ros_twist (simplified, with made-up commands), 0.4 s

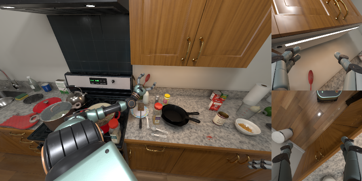R 657 -236 1081, 0 0 -100, 0 100 0, 126, tips 0 -75 146, 12 74 147, -12 74 147. L 597 500 1303, 89 14 43, 35 -83 -44, 92, tips 0 57 146, 12 -52 147, -12 -52 147. Camera 111 70 1643, 53 63 -57, 77 -64 0

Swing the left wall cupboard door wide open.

right_twist: {linear: {x: 0.000, y: 0.000, z: 0.000}, angular: {x: 0.00, y: 0.00, z: 0.00}}
right_gripper: {position: 0.126}
right_thumb: {thumb_x: 0.000, thumb_y: 0.000, thumb_z: 0.000}
right_index: {index_x: 0.000, index_y: 0.000, index_z: 0.000}
right_middle: {middle_x: 0.000, middle_y: 0.000, middle_z: 0.000}
left_twist: {linear: {x: -0.043, y: -0.189, z: 0.111}, angular: {x: -0.40, y: -0.29, z: -0.10}}
left_gripper: {position: 0.065}
left_thumb: {thumb_x: 0.000, thumb_y: -0.025, thumb_z: 0.000}
left_index: {index_x: 0.000, index_y: 0.037, index_z: 0.000}
left_middle: {middle_x: 0.000, middle_y: 0.035, middle_z: 0.000}
